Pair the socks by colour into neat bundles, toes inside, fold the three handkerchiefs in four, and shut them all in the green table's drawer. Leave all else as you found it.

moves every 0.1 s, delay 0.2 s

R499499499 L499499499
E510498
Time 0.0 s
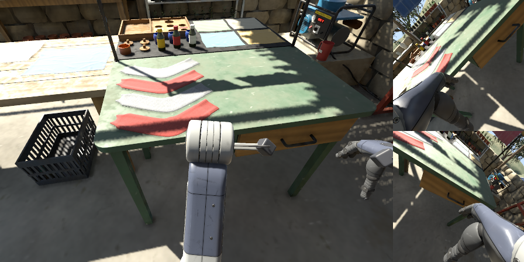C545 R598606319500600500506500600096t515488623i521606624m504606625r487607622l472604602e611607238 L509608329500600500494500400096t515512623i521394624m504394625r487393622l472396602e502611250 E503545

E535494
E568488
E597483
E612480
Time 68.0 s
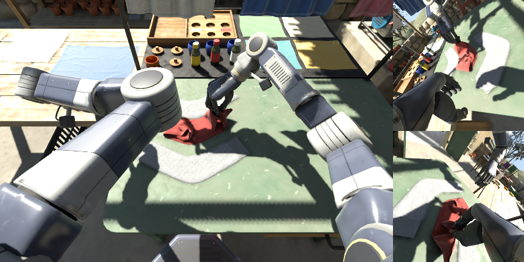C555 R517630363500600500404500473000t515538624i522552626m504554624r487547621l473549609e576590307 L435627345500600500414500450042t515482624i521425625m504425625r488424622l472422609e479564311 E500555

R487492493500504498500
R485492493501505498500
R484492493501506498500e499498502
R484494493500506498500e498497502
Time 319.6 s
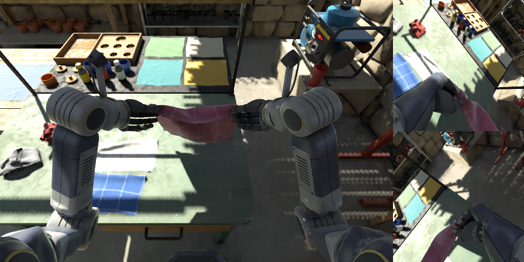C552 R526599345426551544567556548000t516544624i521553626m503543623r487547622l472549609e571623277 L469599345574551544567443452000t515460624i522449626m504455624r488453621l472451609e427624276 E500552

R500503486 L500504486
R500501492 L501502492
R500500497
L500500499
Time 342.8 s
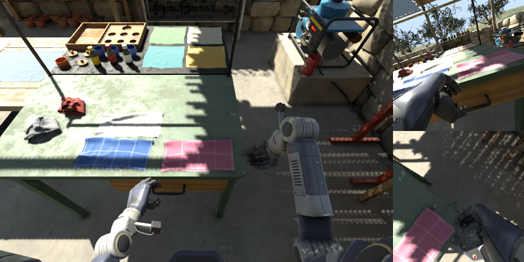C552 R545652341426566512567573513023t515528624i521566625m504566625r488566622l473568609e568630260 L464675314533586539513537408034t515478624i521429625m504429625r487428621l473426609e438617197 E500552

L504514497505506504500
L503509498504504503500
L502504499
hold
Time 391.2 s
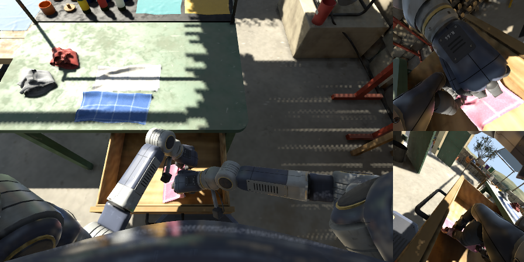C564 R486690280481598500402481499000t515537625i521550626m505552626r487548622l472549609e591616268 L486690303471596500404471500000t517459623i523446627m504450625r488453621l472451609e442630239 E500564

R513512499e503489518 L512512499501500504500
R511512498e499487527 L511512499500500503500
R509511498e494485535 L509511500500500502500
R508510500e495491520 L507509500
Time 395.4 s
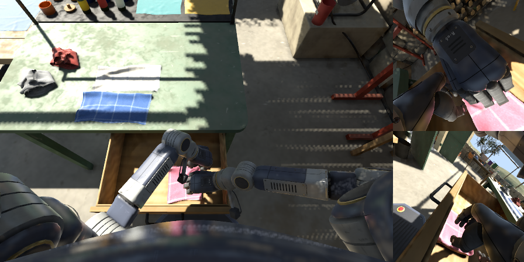C564 R499690280487599500401487500029t515525624i521569626m504569626r487569622l472570609e600609268 L499690303477597501403477500028t515475625i521432625m504432625r487431621l473429609e444630243 E500564

hold
hold
R498491499500500498500t500496500i500504500m500504500r500504499l500505500 L498490499499500498500t500504500i500496501m500496500r500496500l500496500
R497481499t500490500i500510500m500510500r500510499l500511500 L496481500499500496500t500510500i500490501m500490500r500490500l500490500
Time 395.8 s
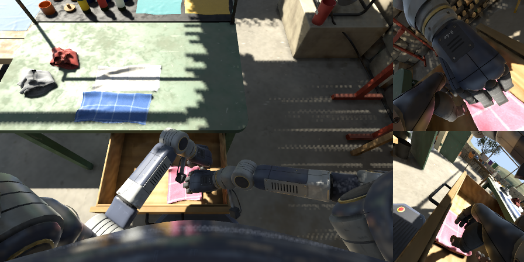C564 R499689280487599500401487500029t515525624i521569626m504569626r487569622l472570609e600609266 L499689303479598501402479500028t515475625i521432625m504432625r487431621l473429609e443630242 E500564

R495476501500500498500m500509500 L495477502500500495500i500491500
R495474502500500497500 L494474503500500494500
R494472503500500496500 L493473506500500494500
R493472505500500496500 L492472508500500494500
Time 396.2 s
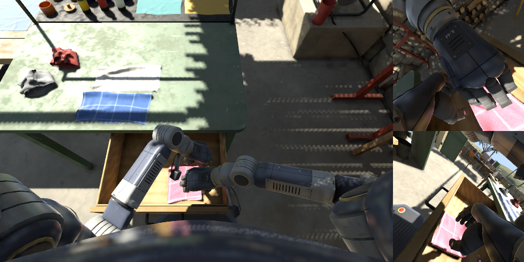C564 R498680280490600500400490500046t515517624i521578626m504578626r487578621l472580609e600610264 L498680304485599500401485500046t515483625i521423626m504423625r487422621l473420610e443630241 E500564

R491472508500500497500e490508501 L491472511500500495500
R490472512500500497500e486510503 L491472514500500496500
R489472520500500497500e481512508 L490472521500500496500
R488473527500500497500 L488473528500500496500
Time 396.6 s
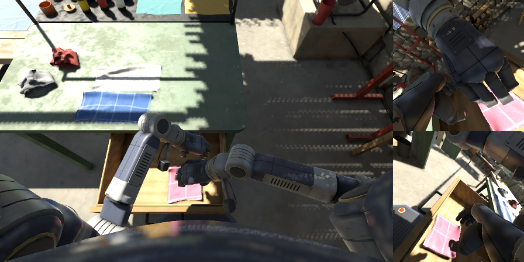C564 R495668284495600500400495500048t515515624i521578626m504578626r487579621l472581609e598612263 L495668309494600500400494500048t515485625i521422625m504422625r487421621l473419610e444630242 E500564

R487477532 L487477533499500497500
R487481536501500498500 L487481535499500498500e517496536
R488487537 L488487535500500499500
R488493535 L489492534
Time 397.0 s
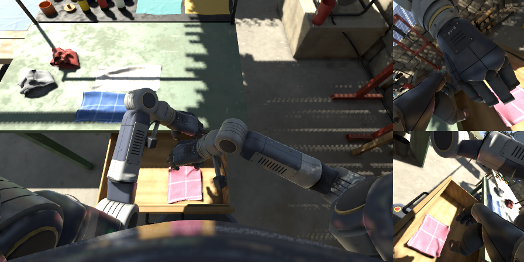C564 R490657297499600500400499500048t515515624i521578626m504578626r487579621l472581609e588618268 L490657322499600500400499500048t515485625i521422625m504422625r487421621l473419609e450630253 E500564

R489496535 L488495534
R489496535 L489496534
R489497534 L489497534
R490497533 L490498534
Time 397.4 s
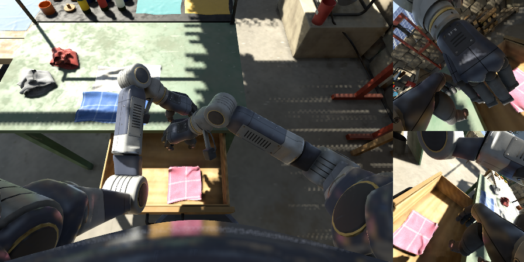C564 R484654314501600500400501500048t515515624i521578626m504578626r487579621l472581609e578615284 L484654339500600500400500500048t515485625i521422625m504422625r487421621l473419609e455626271 E500564

R490497532e489485526 L491498532
R491498531 L491498531
R492499529 L492498528
R493499526 L493498525
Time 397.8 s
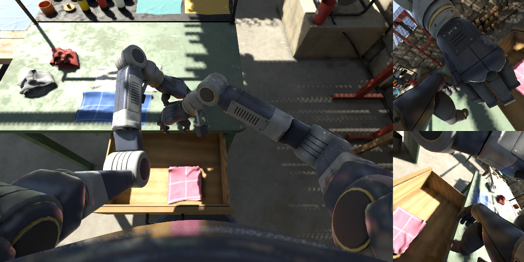C564 R480653327501600500400501500048t515515624i521578626m504578626r487579621l472581609e574611292 L480653352500600499400500500048t515485625i521422625m504422625r487421621l473419609e456621281 E500564

R494499522 L493499523
R495499518 L495499519
R498499510 L497499510
R500499502
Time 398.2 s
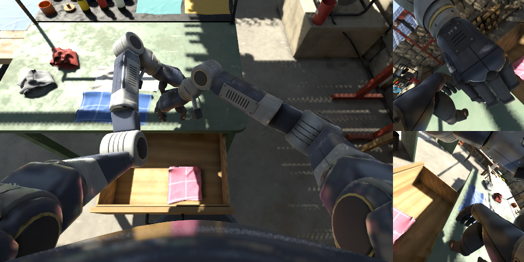C564 R477653340500600500400500500048t515515624i521578626m504578626r487579621l472581609e567606300 L477653365500600499400500500048t515485625i521422625m504422625r487421621l473419609e454613294 E500564

hold
hold
hold
hold
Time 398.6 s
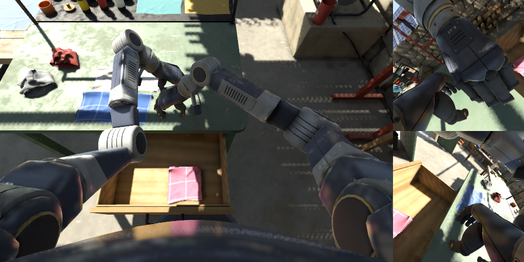C564 R477653340500600500400500500048t515515624i521578626m504578626r487579621l472581609e567605301 L477653365500600500400500500048t515485625i521422625m504422625r487421621l473419609e454613294 E500564

hold
R501500499
hold
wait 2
B500503500
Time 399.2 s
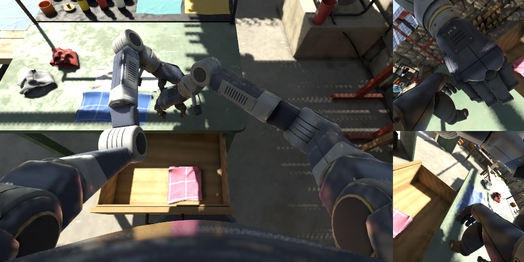C564 R477653340500600500400500500048t515515624i521578626m504578626r487579621l472581609e567605300 L477653365500600500400500500048t515485625i521422625m504422625r487421621l473419610e454613294 E500564

B501511500
B501523500
B502536501
B502546501
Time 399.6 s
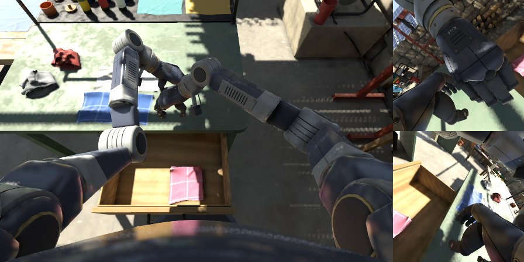C564 R476653340500600500400500500048t515515624i521578626m504578626r487579621l472581609e567605301 L476653365499600500400499500048t515485625i521422625m504422625r487421621l473419609e453613294 E500564

L496499499 B502553501
B503558501
B503560501
B503559501
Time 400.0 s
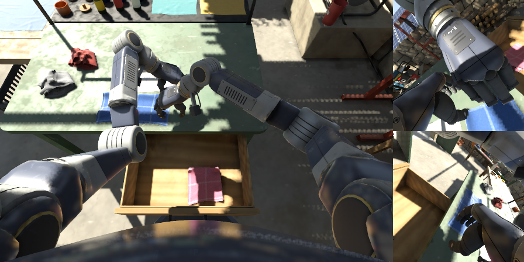C564 R477653340500600500400500500048t515515624i521578626m504578626r487579621l472581609e570605300 L476653365500600500400500500048t515485625i521422625m504422625r487421621l473419609e457613294 E500564

B503556501
B503550501
B502542501
B501533500
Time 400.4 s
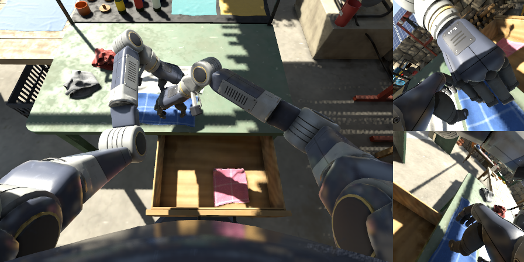C564 R478653340500600500400500500048t515515624i521578626m504578626r487579621l472581609e568605300 L477653365500600500400500500048t515485625i521422625m504422625r487421621l473419609e455613294 E500564

B501521500
B501509500
hold
hold
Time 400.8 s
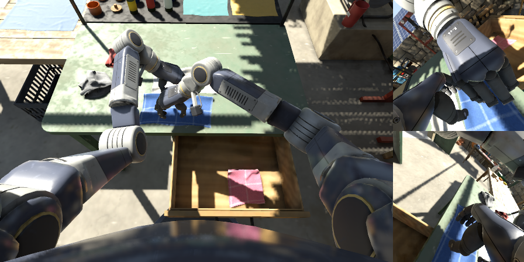C564 R478653340501600500400501500048t515515624i521578626m504578626r487579621l472581609e569605300 L478653365500600500400500500048t515485625i521422625m504422625r487421621l473419609e456613294 E500564

hold
hold
hold
hold
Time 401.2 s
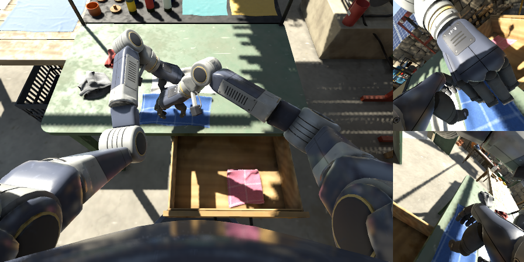C564 R477653340500600500400500500048t515515624i521578626m504578626r487579621l472581609e567605300 L477653365500600500400500500048t515485625i521422625m504422625r487421621l473419609e453613294 E500564

hold
hold
R501502500501501500500 L502502500501501500500
R501504502502501500500 L502504501502502500500
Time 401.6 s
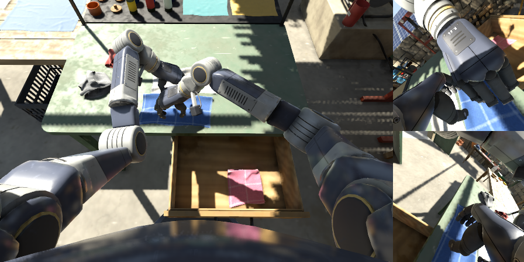C564 R477653340500600500400500500048t515515624i521578626m504578626r487579621l472581609e567605300 L477653365500600500400500500048t515485625i521422625m504422625r487421621l473419609e454613294 E500564

R501506503503502500500 L503506501503502500500
R501508504503502500500 L504507502503502500500
R501509503503502500500 L504509501503502500500
R501510503503502500500 L503510502503502500500
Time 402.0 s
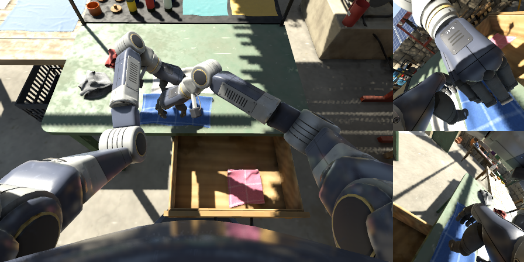C564 R477656342500600504400500503048t515515624i521578626m504578626r487579621l472581609e567607299 L478656367500600503400500503048t515485625i521422625m504422625r487421621l473419609e454613294 E500564

R501510502 L502511500
R501510501501501500500 L501510500502501500500
R500511500 L501510499
R500511499 L500510499
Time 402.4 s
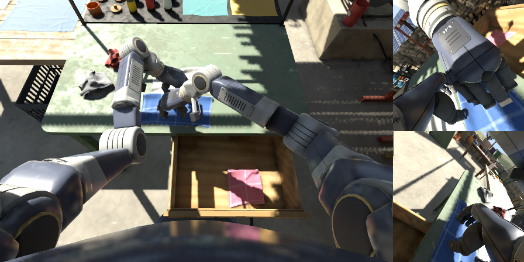C564 R478661344500600506400500505048t515515624i521578626m504578626r487579621l472581609e567608298 L479661367500600507400500505048t515485625i521422625m504422625r487421621l473419609e454613293 E500564

R500509499 L500510499
R500508499 L500509499
R500507499 L500507499
R500506499 L500506499
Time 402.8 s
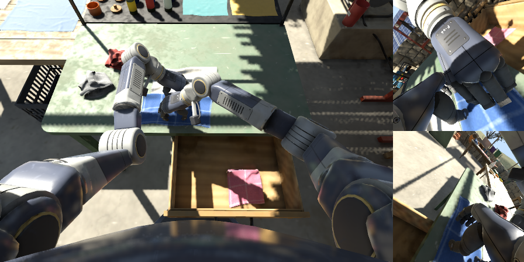C564 R478665344500600507400500505048t515515624i521578626m504578626r487579621l472581609e566610297 L479665368500600507400500505048t515485625i521422625m504422625r487421621l473419609e454614293 E500564

R500503499
hold
hold
Rt500506500i500495500m500494500r501495500l500496500 Lt500493500i500504501m500505500r500505500l500504500
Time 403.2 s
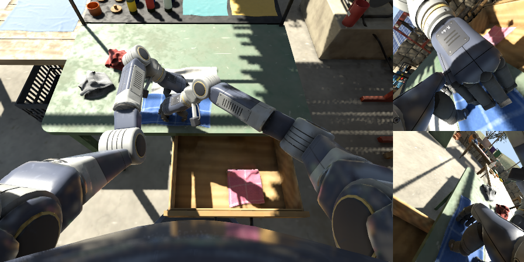C564 R478667344500600507400500505048t515515624i521578626m504578626r487579621l472581609e566610297 L479667368500600507400500505048t515485625i521422625m504422625r487421621l473419609e454614294 E500564

hold
Ri500495500l500496500 Lt500493500i500505500m500505500r500505500
Rt500504500i500494500m500494500r500496500l501496500 Lt500495500i500506500m500505500r500505500l500504500
Rt500504500i500494500m500494500r500496500l501495500 Lt500496500i500507500m500505500r500505500
Rt500504500i500494500m500494500r500496500 L499502499t500496500i500506500m500505500r500505500l500504500
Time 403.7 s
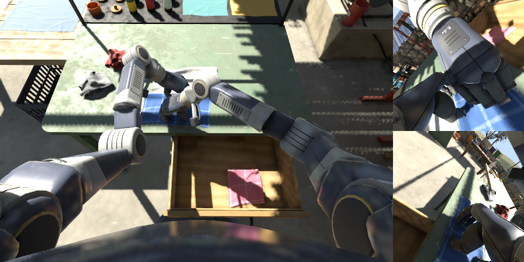C564 R478667344500600507400499505038t515520624i521574626m504573626r488574621l472577609e565610297 L479666368501600507400500505037t515478625i521425626m504427625r487426621l473423609e454614294 E500564

Rt500504500i500494500m500494500r500496500l500496500 Lt500495500i500507500m500505500r500505500l500504500
Rt500504500i500494500m500494500r500496500l500496500 Lt500495500i500507500m500505500r500505500l500504500
Rt500505500i500494500m500494500r500496500l500496500 Lt500495500i500507500m500505500r500505500l500504500
R501502499t500505500i500493500m500494500r500496500l500495500 Lt500495500i500507500m500505500r500505500l500505500
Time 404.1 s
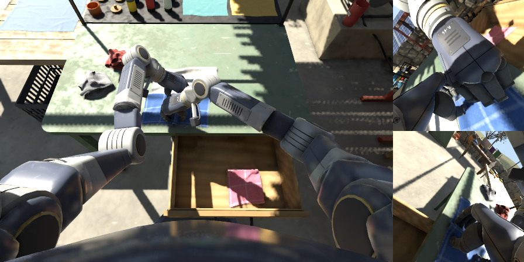C564 R478667344500600507400499505027t515524624i521568626m504565626r488569621l473572609e566610297 L479666368501600507400500505026t515473625i521431626m504433625r487433621l472428610e454613294 E500564

Rt500505500i500493500m500494500r500496500l500495500 Lt500495500i500507500m500505500r500505500l500505500
Rt500505500i500493500m500494500r500496500l500495500 Lt500495500i500507500m500505500r500505500l500506500
Rt500505500i500493500m500494500r500496500l500495500 Lt500495500i500508499m500505500r500505500l500506500
Rt501505500i500493500m500494500r500496500l500494500 Lt500494500i500508499m500505500r500505500l500506500
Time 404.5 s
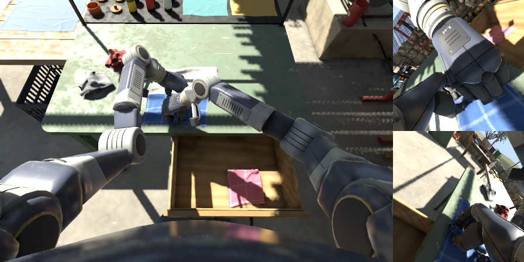C564 R478667344500600507400499505014t514530625i521560626m504557626r488564621l473566609e566610297 L479666368501600507400500505013t515467625i521439626m504439626r487439621l472434610e454613294 E500564

Rt501505500i500492499m500494499r500496500l500495500 Lt499494500i500507500m500505500r500505500l500506500
Rt500506499i500492498m500494499r500496500l500494500 Lt499494500i500506500m500506500r500505500l500506500
Rt500506500i500493498m500495499r500496500l500494500 Lt500491499i500508498m500506499r500505500l500506500
Rt501503499i500497499m500499499r500494500l500492500 Lt500496499i500504499m500507499r500505500l501506500
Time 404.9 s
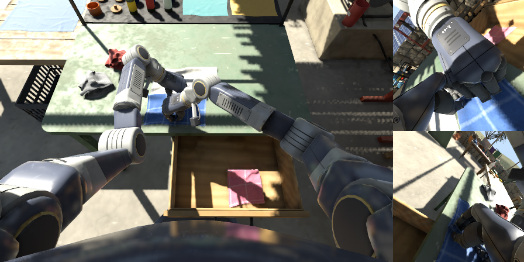C564 R478666344500600507400499505004t515534625i521554626m504552626r488560621l473560609e566610297 L479666368500600507400500505004t515464625i521445626m504444626r487444622l472440610e454613294 E500564

Rt502516495i499491497m500495497r500490500l500493500 Lm500508499r500505500l501506500
Rt504530487i498483493m501491495 Lt500487495i499508497m500504497r500504500l501505499
Rt505537482i498479490m501488494 Lt502472489i498515494m500507495
Lt504461482i497521491m501509494
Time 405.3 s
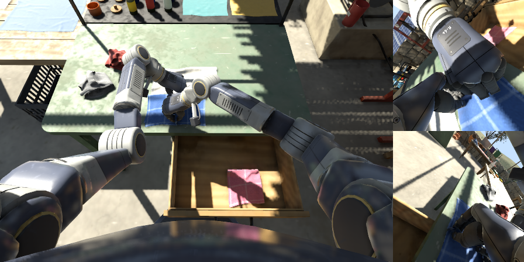C564 R478667345500600507400500505001t514535625i521552626m504550626r488553622l472552610e565610297 L479666368500600508400500505002t515464626i522447627m504448627r487450622l472448610e454613294 E500564

Rt505537482i496480490 Lt505460480i497523489m501511494
hold
hold
Ri497479490m504488494
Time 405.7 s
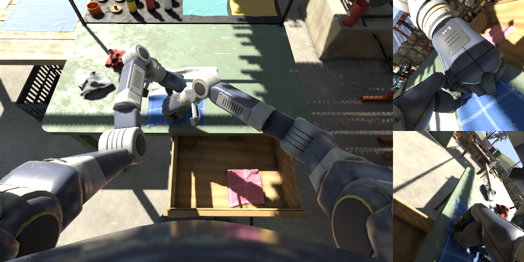C564 R478666345500600507400500505000t514536625i521550626m501550626r488548621l472549610e565610297 L479666368500600508400500505000t515460625i522447626m505447626r487452622l473451609e454613294 E500564

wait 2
R500497498m504487494 L499499498
R500492498 L499493498
R500486498t505537482 L500487498
R501482497 L500482498
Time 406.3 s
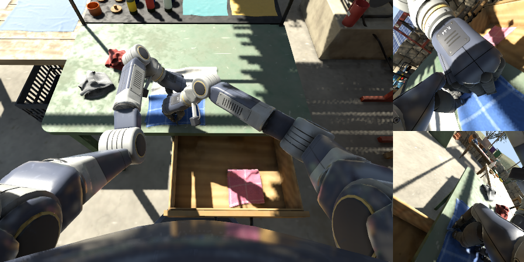C564 R478665344500600507400500505000t514536625i521550626m501550626r488548621l472549610e566610297 L479665368500600507400500505000t515460625i521447627m505446626r487452622l473451609e454614293 E500564

R501480496e505493505 L500480497
R500479496e505492507 L500478497
R500478496 L500478497499500500500
R501478496499499500500 L501477497499499500500
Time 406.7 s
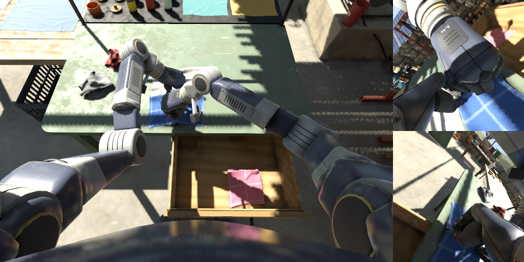C564 R478658343500600507400500505000t514536625i521550626m501550627r488547621l472549610e568607298 L479658367500600507400500505000t515460625i521447627m505446626r487452622l473451609e454614293 E500564

R501477496 L501476496499499500500
R501476495499499500500 L500476495499499500500
R502476495498499500500 L500476495498499500500
R502477495 L501477495498499500500
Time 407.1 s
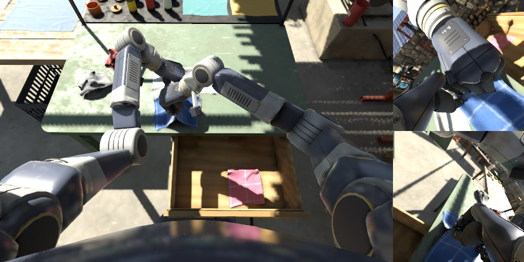C564 R478649342500600506400500504000t514536625i521550626m501550627r488547621l472549610e569605300 L479649366500600506400500504000t515460625i521447627m505446626r487452622l473451609e455613293 E500564

R501478495498499500500 L501478496498499500500
R501479494498499500500 L500479495498499500500
R501481494498499500500e502490507 L500480495498499500500
R502483495498499500500 L501483495498498500500
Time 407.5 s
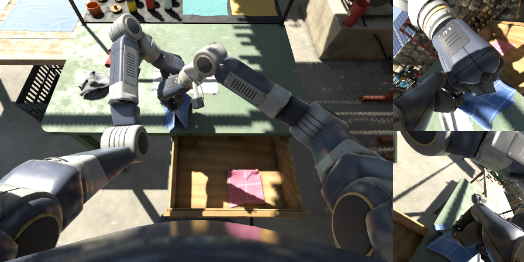C564 R479638340500600503400500503000t514536625i521550626m501550627r488547621l472549610e570602303 L479638364500600503400500503000t515460625i521447627m505446626r487452622l473451609e456612295 E500564

R502486495498498500500 L501485496
R501488496 L500488496499499500500
R500493497 L500493498
L500498499499500500500
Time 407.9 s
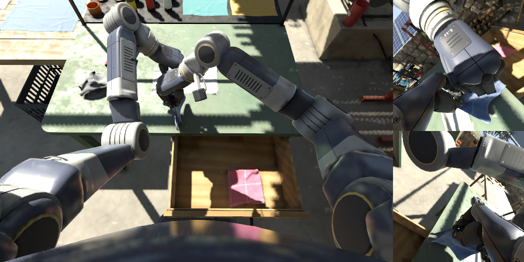C564 R479631338500600501400500500000t514536625i521550626m501550627r488547621l472549610e571599305 L480631362500600501400500501000t515460625i521447627m505446626r487452622l473451609e456611296 E500564

hold
hold
hold
hold
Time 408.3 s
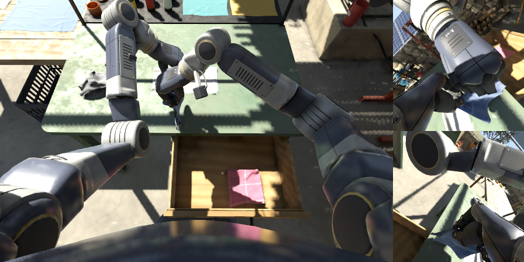C564 R479630338500600501400500500000t514536625i521550626m501550627r488547621l472549610e571598305 L480630362500600500400500500000t515460625i521446627m505446626r487452622l473451609e456610297 E500564

hold
hold
hold
hold
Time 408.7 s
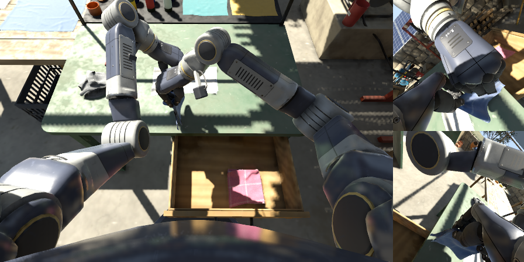C564 R479630338500600501400500500000t514536625i521550626m501550627r488547621l472549610e571598305 L480630362500600500400500500000t515460625i521446627m505446626r487452622l473451609e456610297 E500564

hold
hold
hold
hold
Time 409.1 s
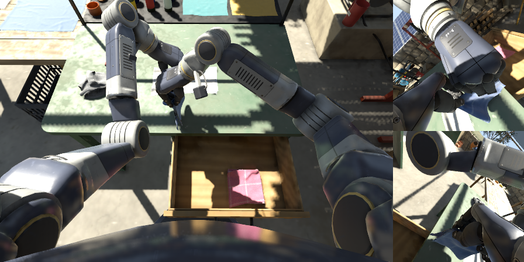C564 R479630338500600501400500500000t514536625i521550626m501550627r488547621l472549610e571598305 L480630362500600500400500500000t515460625i521446627m505446626r487452622l473451609e456610297 E500564

L500499499
hold
hold
hold
Re496504498
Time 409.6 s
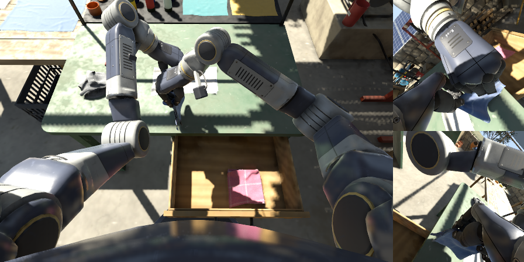C564 R479630338500600501400500500000t514536625i521550626m501550627r488547621l472549610e571598305 L480630362500600500400500500000t515460625i521446627m505446626r487452622l473451609e456610297 E500564

Re489514493
Re483520489
Re481520487
Re479518487
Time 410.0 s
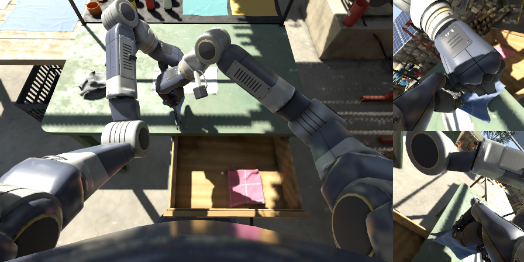C564 R479630338500600500400500500000t514536625i521550626m501550627r488547621l472549610e569601303 L480630362500600500400500500000t515460625i521446627m505446626r487452622l473451609e456610297 E500564

Re479517488
Re479515489
Re478513489
Re478510489
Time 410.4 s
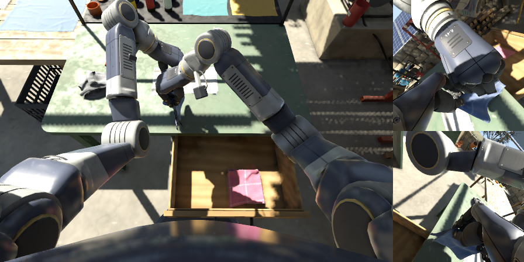C564 R480630338500600500400500500000t514536625i521550626m501550627r488547621l472549610e561610297 L480630362500600500400500500000t515460625i521446627m505446626r487452622l473451609e456610297 E500564

Re479509489
Re480507490
hold
hold
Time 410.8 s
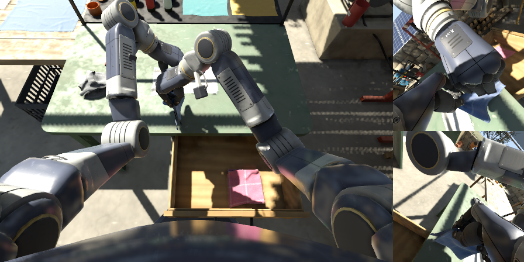C564 R480630338500600500400500500000t514536625i521550626m501550627r488547621l472549610e551615292 L480630362500600500400500500000t515460625i521446627m505446626r487452622l473451609e456610297 E500564

hold
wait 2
R503499493 L502499493
R505499488 L504499488
R506499485 L506499485
